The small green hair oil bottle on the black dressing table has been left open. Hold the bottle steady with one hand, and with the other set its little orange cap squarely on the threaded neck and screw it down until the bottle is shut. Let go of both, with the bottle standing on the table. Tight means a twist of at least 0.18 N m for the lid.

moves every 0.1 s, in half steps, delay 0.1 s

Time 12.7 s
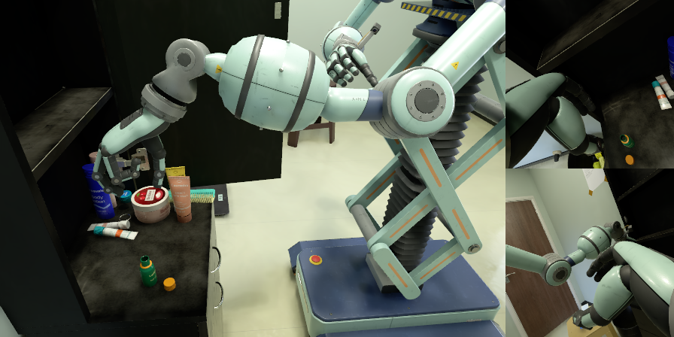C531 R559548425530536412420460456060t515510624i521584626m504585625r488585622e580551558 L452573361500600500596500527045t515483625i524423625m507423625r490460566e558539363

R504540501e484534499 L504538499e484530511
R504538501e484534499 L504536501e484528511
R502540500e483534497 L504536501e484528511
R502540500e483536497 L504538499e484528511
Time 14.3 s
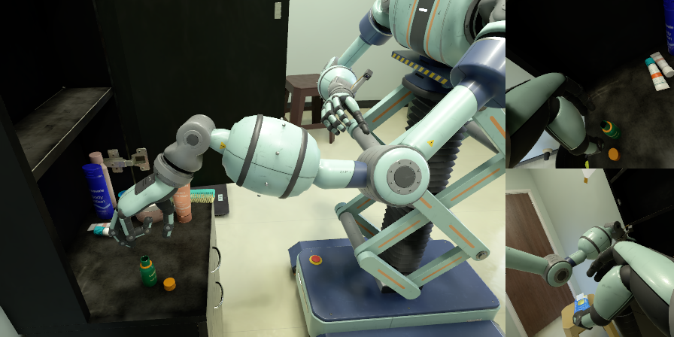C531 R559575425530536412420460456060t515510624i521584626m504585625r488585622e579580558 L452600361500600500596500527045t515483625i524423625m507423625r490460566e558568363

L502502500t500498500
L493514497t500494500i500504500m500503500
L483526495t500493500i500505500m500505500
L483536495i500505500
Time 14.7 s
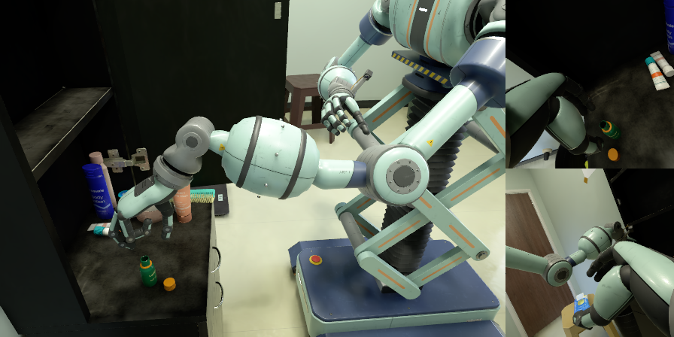C531 R559575425530536412420460456060t515510624i521584626m504585625r488585622e579580558 L451602361500600500596500527042t515481625i524424625m507423625r490460566e557567363

L485538497i500504500m500505500
L493536497t500498499i500501500m499500500
L502530498t500493498i500503499m499502499r500500498
L506526499t500501500i500501500m500502500r500500499
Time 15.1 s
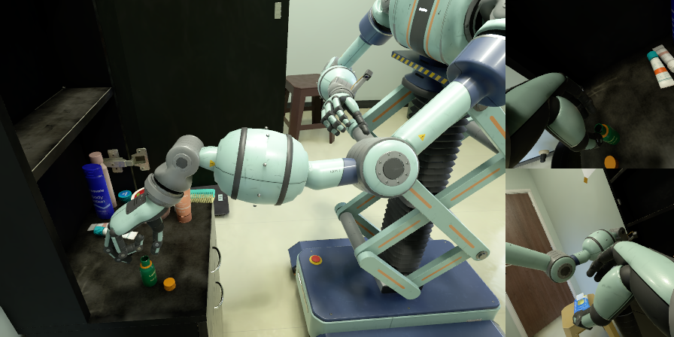C531 R559575425530536412420460456060t515510624i521584626m504585625r488585622e579580558 L447610360501600500596499527031t515476625i524430625m507429625r490460566e554566366

L504518501t500497500i500502500
L504510501t501493499i500504500m500504500r500500498
Lt500502500i500499500m500500501r500500501
L506498501i500498500
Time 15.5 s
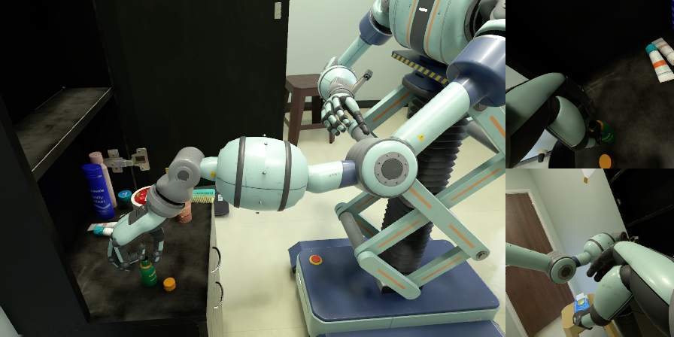C531 R559575425531536412420460456060t515510624i521584626m504585625r488585622e579580558 L447614360500600500596499527024t515471624i524432625m506431625r490460565e555566367

Lt499502501i500501500m500501500
Lt500497501i500504501m500505500
Li500504500
Lt500495500i500505500m500505500
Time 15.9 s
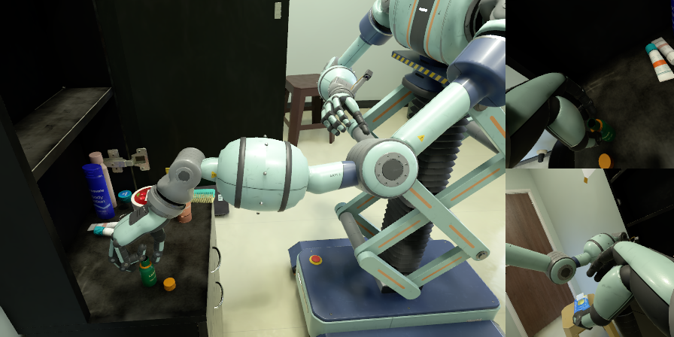C531 R559575425531536412420460456060t515510624i521584626m504585625r488585622e579580558 L447615360500600500596500527024t515472624i524433625m506433625r490460566e555567367

Lt500495500i500506500m500505500
Lt500495500i500505500m500505500
Lt500495500i500506500m500505500
Lt500499500i500506500m500506500
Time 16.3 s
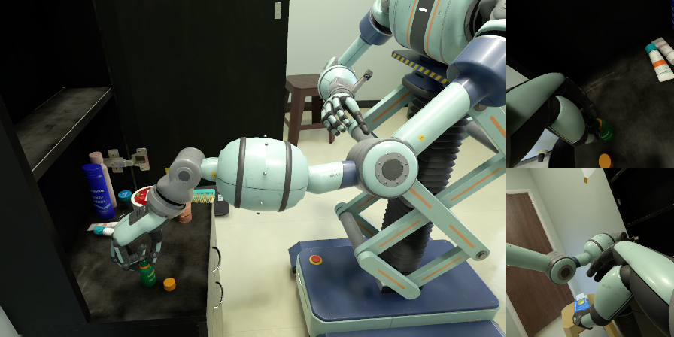C531 R559575425531536412420460456060t515510624i521584626m504585625r488585622e579580558 L447615360500600500596500527012t515467625i524439626m506439626r490460566e555567367

Li500501500m500506500
Lm500506499
Lt500495499i499504499m500501499
Lt501490497i499507498m500502498r500500499
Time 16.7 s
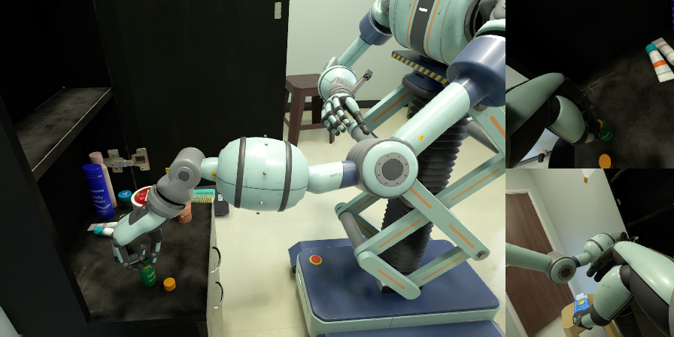C531 R559576425531536412420460456060t515510624i521584626m504585625r488585622e579580558 L447614360500600500596500527010t515468625i524441626m506445626r490460566e555567367

Lt501486496i499509498m500503498r500500497
Lm500504498
Li498508497m500505498r500500497
Lr500500497
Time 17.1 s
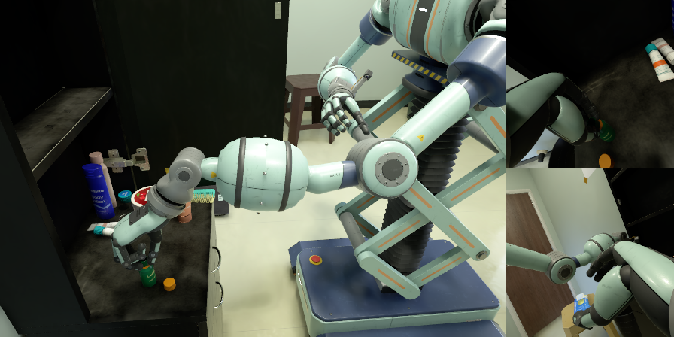C531 R559576425531536412420460456060t515510624i521584626m504585625r488585622e579580558 L447614360500600500596500527007t514466625i525443626m507445625r490460564e555567367

Lt502487496m499505498
Lr500500497
Lr500499497
R502496500 L504492501t503486496i498509497
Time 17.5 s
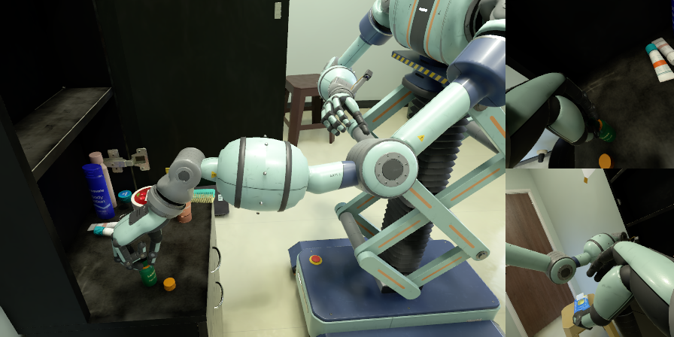C531 R559576425531536412420460456060t515510624i521584626m504585625r488585622e579580558 L447615360500600500596500527007t514466625i524443626m506445625r490460560e555567367

R499476494501498494500 L509472503r500499497
R494454487503496483500 L513448504r500499498
R488434478504494477500 L521428506500502500500i498510497
R483420473503496471500 L530416511500506500500t502486495m500505497r500499499
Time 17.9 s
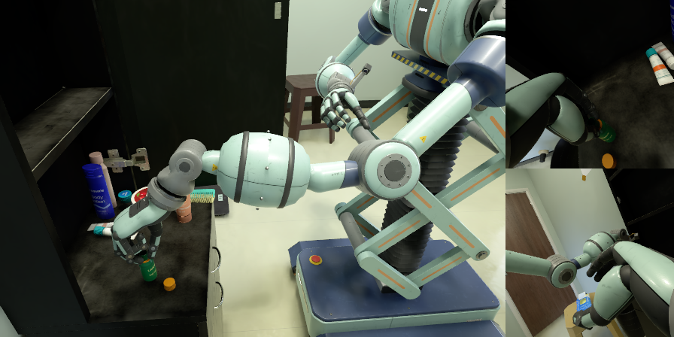C531 R558571424534535413418466454060t515510624i521584626m504585625r488585622e574578557 L448609360500600500596500527006t514465625i524442626m506445625r490458557e556567366

R476416466503500469500 L549418514500512500500t502485495i498511496m500506497r500499499
R468416459502502467500e415468442 L567426521500518500500
R457426453500508467500e427476434 L575428521500520500500
R447438451497516470500e451492428 L579430522502522498500
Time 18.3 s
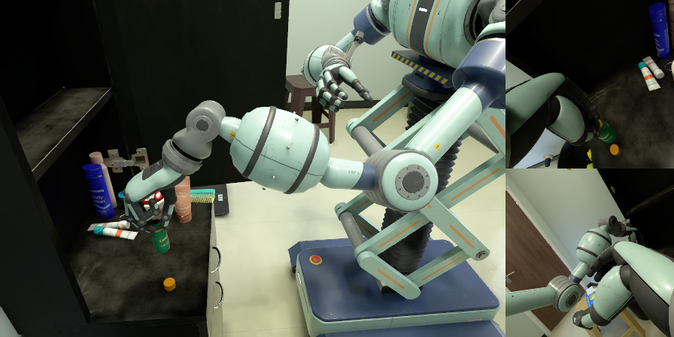C531 R553553417542528414413486453060t515510624i521584626m504585625r488585622e557573546 L457592363499600499598501519006t514465624i525443626m506445625r490457556e561569359

R439458454492522477500 L579430522502522498500
R436476459487528484500 L579430522502522498500
R439494468484530489500 L579428522502522498500
R445506475483530495500 L579430522502522498500
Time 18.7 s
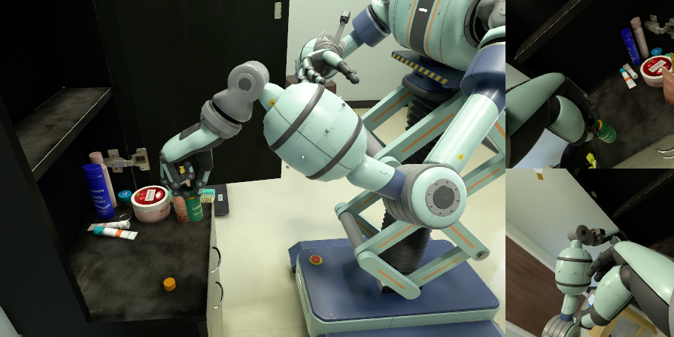C531 R539543406533516407406501466060t515510624i521584626m504585625r488585622e552577530 L474577368499600500600501503006t514465624i525443626m506445625r490457556e568571352

R452512484486528499500 L580430524502524498500t504485495
R462514491486524500500e539534469 L579428522500524498500e499478474
R471512495488518502500e533526478 L577428523500522500500e504460455
R479510498492514501500e525518481 L577428521502522500500e509442437
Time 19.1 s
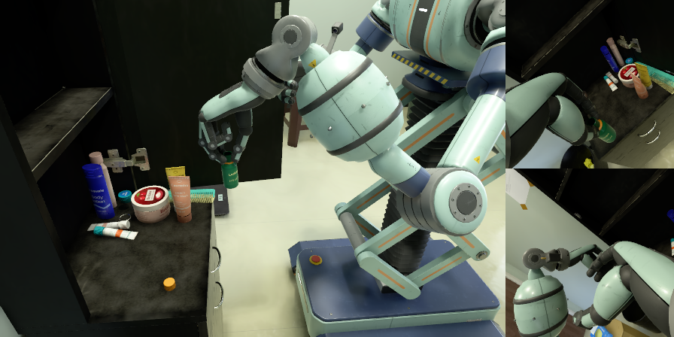C531 R526544402514504401401501486060t515510624i521584626m504584625r488585622e562587520 L491562373499600499599500486006t515465625i525443626m506445625r490457556e571569346

R491504497496508501500 L579430521502522498500e514430432
L581428522502522498500e515422434
L578430527504522497500e514418441
L573434532504524497500e512418451
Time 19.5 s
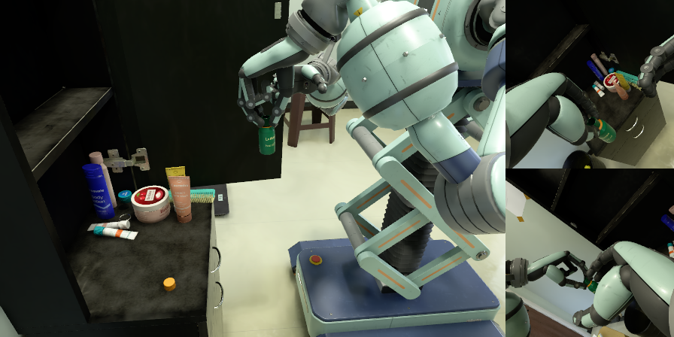C531 R523546402508501400400500492060t515510624i521584626m504584625r488585622e567590517 L507547378499600499595501470006t515465625i525443626m506446625r490457556e576555331

L564442537502522498500e502428467
L552452542502520500500e486454490
L540464540502516500500e475478507
L528474532502512500500e477484508
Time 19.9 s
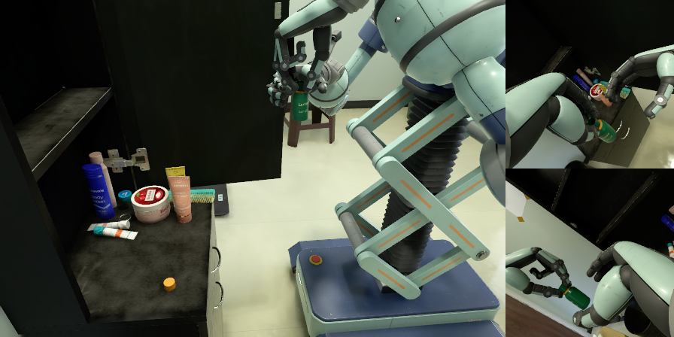C531 R523546402508501400400500492060t515510624i521584626m504584625r488585622e567590517 L520536386499600499589500455006t515465625i525443626m506446625r490457556e578539323

L517484517502508500500e487490504
hold
hold
hold
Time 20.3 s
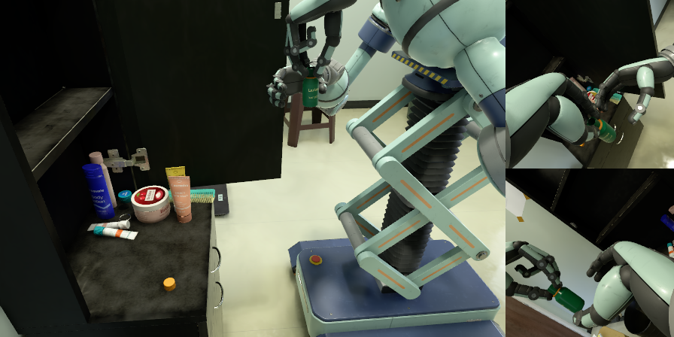C531 R523546402508501400400500492060t515510624i521584626m504584625r488585622e567590517 L524532390500600499586500449006t515465625i525443626m506446625r490457556e576536323

hold
hold
hold
R508486488t500501500m500499500 L504498501500500502500
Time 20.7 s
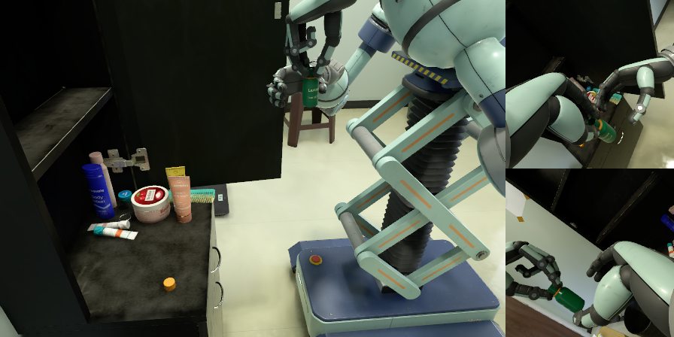C531 R523546402508501400400500492060t515510624i521584626m504584625r488585622e567590517 L524532390500600500586500449006t515465625i525443626m506446625r490457556e576536323

R512476476498500500500t500504500i500496500m500496500r500496500 L506498501501500506500
R512478467t500507500i500493500m500492500r500492500 L508498499502500510500i497512496m500504498
R511488468t500510500i500490500r500490500 L508498499500500510500
R507492472t500504500i500495500m500495500r500495500 L506498501499500508500
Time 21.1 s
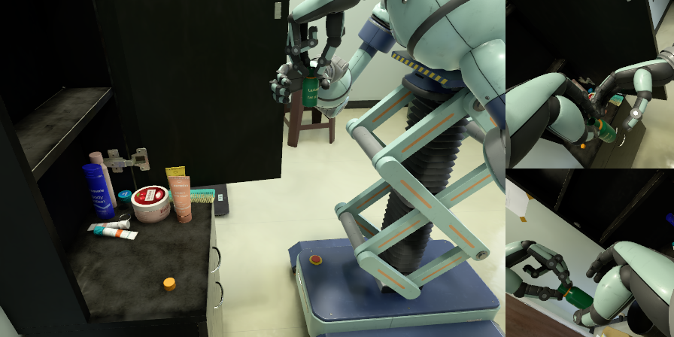C531 R524542397508500400400500492053t515513624i521581626m504581625r488582622e566590511 L524533390496600500586504449006t515465625i525443626m506446625r490457556e578536322

R504498479t500503500i500495500m500496500r500496500 L504498501501500506500
R504500487m500499500 L504498499
Rt501511498i500492499m500497499
Rt500502500i500499500m500499500
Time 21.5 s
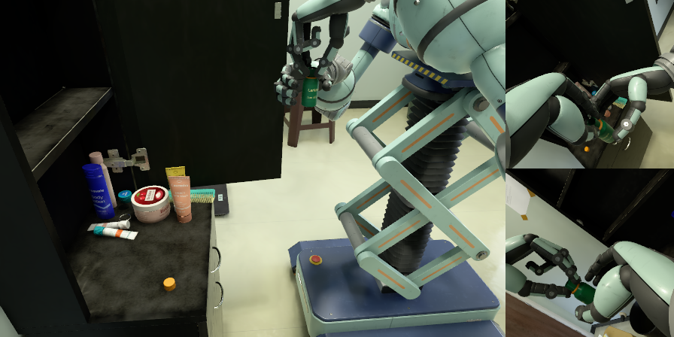C531 R525542393508500400400500492041t515518625i521574626m504575625r488575622e566590506 L525532390491600500586508449006t515465625i525443626m506445625r490457556e581537321

Rt500505499i500496499m500497499r500497500
Rt501512497i500492498m500494499r500493500
Rt500501500i500497500m500498500r500497500
Rt499500501i500498501m500497501r500496500
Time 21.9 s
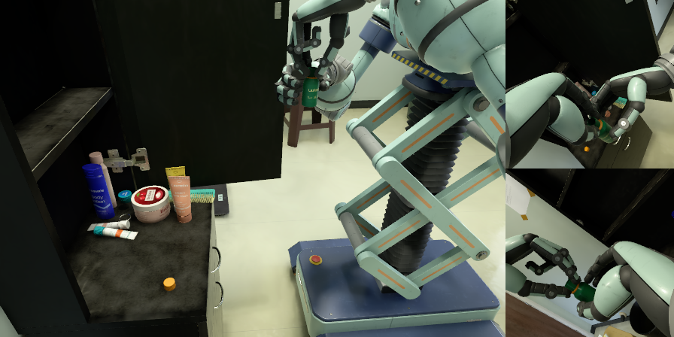C531 R525542393508500400400500492028t516526623i521568624m504571624r488571622e566590506 L525533390491600500586508449006t515465625i525443626m506445625r490457556e581537321

Rt499494502i500504501m500497501r500495500
Rm500496500
Rm500495500r500495500
Rm500495500r500494500
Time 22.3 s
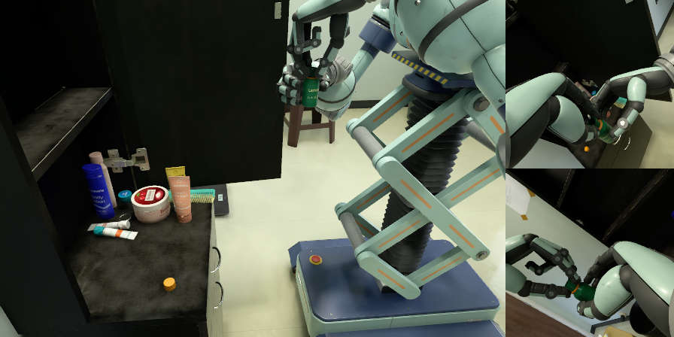C531 R525542393508500400400500492029t515524625i521569625m504567625r488565622e566590506 L525533390491600500586508449006t515465625i525443626m506445625r490457556e581537321

Rm500495500
Rm500495500r500494500
Rt501505499i500498500m500499500r500500499
Rt502517496i500492498m500497498
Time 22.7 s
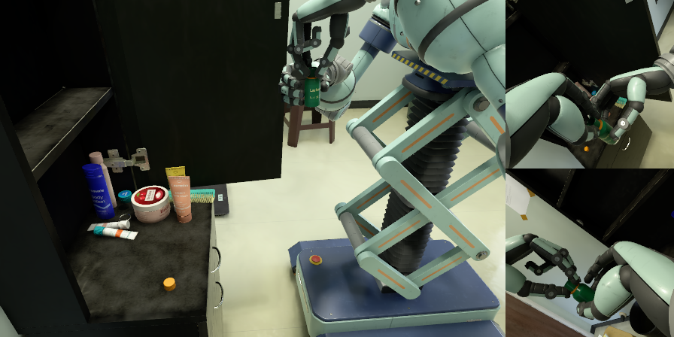C531 R525542393508500400400500492028t515523625i521570625m504562626r488560622e566590506 L525532390492600500586507449006t515465625i525443626m506445625r490457556e581537321

Rt503527492i499486496m500494497
Rt503528490i499486496m500491496r500496499 Lt504485495i496513495
Rm500490496r501494498
Rt503526490i500488496m501488495r501494498
